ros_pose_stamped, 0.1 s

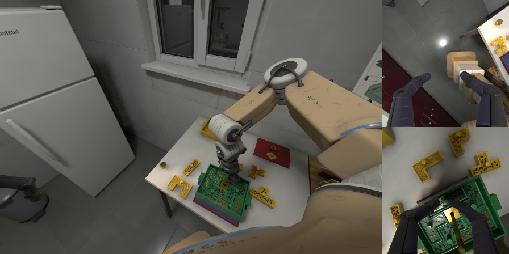R 282 -316 921, 2 -24 -97, -99 -11 1, 21, tips 0 -19 146, 0 18 147. L 341 265 1165, 0 0 -100, 0 -100 0, 59, tips 0 38 146, 0 -38 146. Base. Head -26 43. Camera 91 -36 1481, 66 -32 -68, -44 -90 0
right_pose: {position: {x: 0.2820, y: -0.3156, z: 0.9207}, orientation: {x: 0.739, y: -0.663, z: 0.088, w: 0.083}}
right_gripper: {position: 0.0208}
right_thumb: {thumb_x: 0.0000, thumb_y: -0.0189, thumb_z: 0.1457}
right_index: {index_x: 0.0000, index_y: 0.0185, index_z: 0.1466}
left_pose: {position: {x: 0.3407, y: 0.2648, z: 1.1655}, orientation: {x: -1.000, y: 0.000, z: 0.001, w: 0.001}}
left_gripper: {position: 0.0594}
left_thumb: {thumb_x: 0.0000, thumb_y: 0.0385, thumb_z: 0.1457}
left_index: {index_x: 0.0000, index_y: -0.0375, index_z: 0.1464}
base: {forward: 0.0000, left: 0.0000, turn_left: 0.000}
head: {pan: -0.450, tilt: 0.750}

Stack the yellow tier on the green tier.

right_pose: {position: {x: 0.2999, y: -0.3454, z: 0.9361}, orientation: {x: 0.749, y: -0.644, z: 0.105, w: 0.112}}
right_gripper: {position: 0.0346}
right_thumb: {thumb_x: 0.0000, thumb_y: -0.0290, thumb_z: 0.1458}
right_index: {index_x: 0.0000, index_y: 0.0279, index_z: 0.1466}
left_pose: {position: {x: 0.3409, y: 0.2647, z: 1.1654}, orientation: {x: -1.000, y: 0.000, z: 0.001, w: 0.001}}
left_gripper: {position: 0.0598}
left_thumb: {thumb_x: 0.0000, thumb_y: 0.0387, thumb_z: 0.1458}
left_index: {index_x: 0.0000, index_y: -0.0376, index_z: 0.1465}
